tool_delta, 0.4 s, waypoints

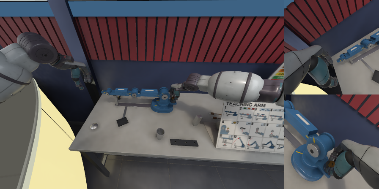R 261 516 598, 1 100 3, -21 -3 98, 24, tips 21 36 152, 30 81 154, 6 80 154. L -350 308 491, 1 100 0, -5 0 -100, 59, tips 22 -18 153, 30 -97 155, 6 -97 155. Base. Head 3 39. Camera 1482, 0 63 78, 100 0 0

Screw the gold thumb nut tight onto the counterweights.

R499501499500501525482t502511497i500493498m500497499 L501501499501500501499t500501500i501500500m500501500 B500500500
